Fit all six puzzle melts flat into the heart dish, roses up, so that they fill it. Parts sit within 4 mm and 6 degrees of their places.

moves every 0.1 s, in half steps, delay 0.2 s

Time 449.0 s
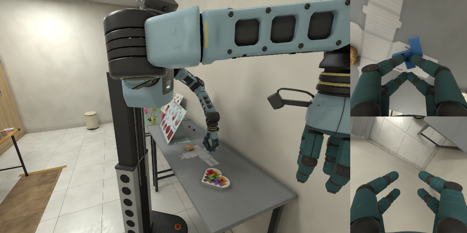C519 R557546305500600500561500579033t519475631i519525631m481525631r481476631e481497317 L554637475500600500567500426009t518511630i519485630m481493630r481503630e537543536

L452500359498560500500
L453498357500558500500
L451500354500554500500
L454502359500548500500
L457508372498540500500
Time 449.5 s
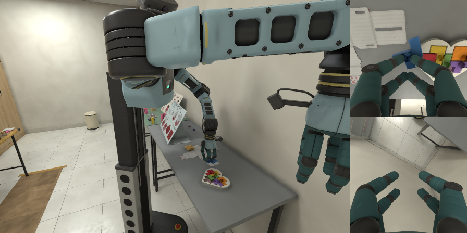C519 R557546304500600500561500579033t519475631i519525631m481525631r481476631e481497317 L544637445500600501530501405009t518511630i519485630m481493630r481503630e543551512

L467516399498530500500
L478528437498520500500
L489530469
L494522490
hold
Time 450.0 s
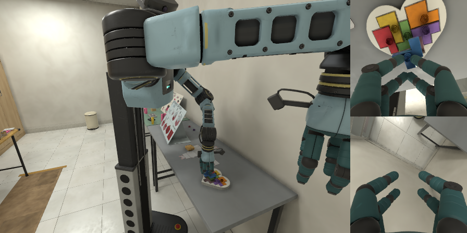C519 R557546304500600500561500579033t519475631i519525631m481525631r481476631e481497317 L537641423500600501505501400009t518511630i519485630m481493630r481503630e541555492

hold
hold
hold
L500498502
hold
L501498504
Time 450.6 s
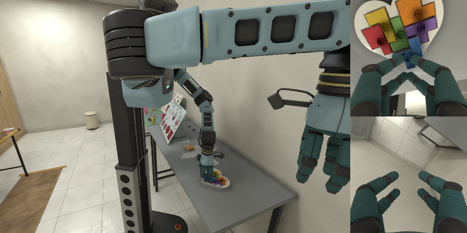C519 R557546304500600500561500579033t519475631i519525631m481525631r481476631e481497317 L537643422500600500505500400009t518511630i519485630m481493630r481503630e541556492

hold
hold
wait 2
L498500501500498500500
L498504501500496500500
L498508501
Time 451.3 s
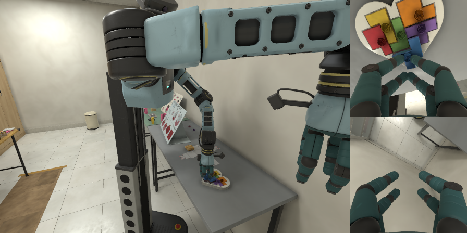C519 R557546304500600500561500579033t519475631i519525631m481525631r481476631e481497317 L537643422500600500505500400009t518511630i519485630m481493630r481503630e541556492

L499512504
L499512504
L499514504
L500514502
L500514502
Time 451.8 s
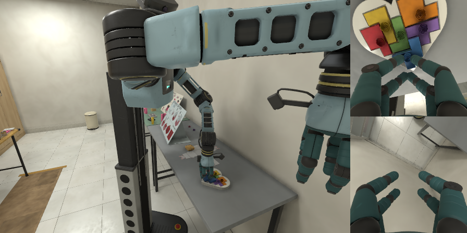C519 R557546304500600500561500579033t519475631i519525631m481525631r481476631e481497317 L537645422500600500507500400009t518511630i519485630m481493630r481503630e540557491

hold
hold
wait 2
L498500501t500494497i500510496m500510495r500490495
Lt499500500i500501500m500501500r500501500
L498502501t500502500i500498500m500498500r500502500
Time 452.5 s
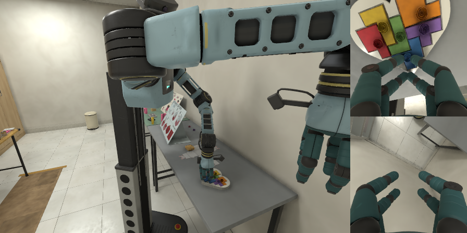C519 R557546304500600500561500579033t519475631i519525631m481525631r481476631e481497317 L537647422500600500507500400009t518511630i519485630m481493630r481503630e539557491

Lt500504500i500496500m500496500r500504500
L499498504t501511500i500489500m500487500r500515500
L499492504t501514500i500486500m500485500r500518500
L500468502t500509500i500492500r500516500
L504438501i500499500m500493500
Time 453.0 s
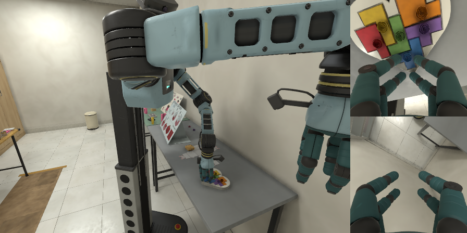C519 R557546304500600500561500579033t519475631i519525631m481525631r481476631e481497317 L537647422500600500507500400030t518521631i519475631m481482631r481516631e539557491

L520398503i500503500
L538368505
L559358504
L571366505
L567394504
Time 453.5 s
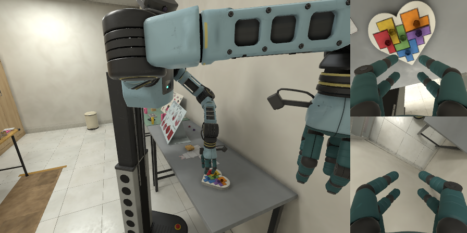C519 R557546304500600500561500579033t519475631i519525631m481525631r481476631e481497317 L542627423500600500507500400034t518525630i519475631m481475631r481525631e546550496

L552424505
L533456502
L516478504
hold
hold
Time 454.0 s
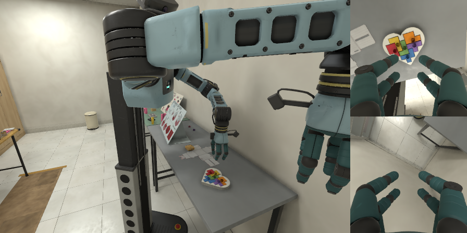C519 R557546304500600500561500579033t519475631i519525631m481525631r481476631e481497317 L553612423500600500507500400034t518525630i519475631m481475631r481525631e551543498

hold
hold
hold
L498500501
hold
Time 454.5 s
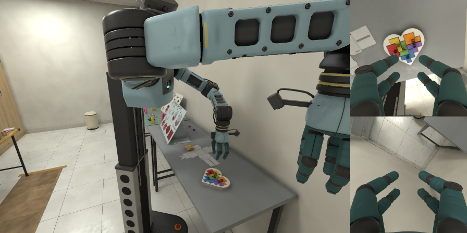C519 R557546304500600500561500579033t519475631i519525631m481525631r481476631e481497317 L553612423500600500507500400034t518525630i519475631m481475631r481525631e551542498

hold
L497500503
hold
hold
hold
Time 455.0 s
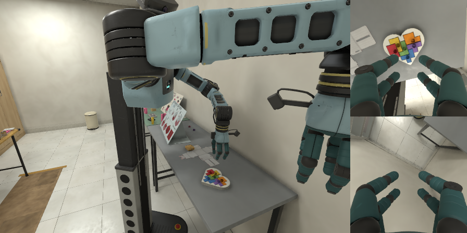C519 R557546304500600500561500579033t519475631i519525631m481525631r481476631e481497317 L553612423500600500507500400034t518525630i519475631m481475631r481525631e551542498

done
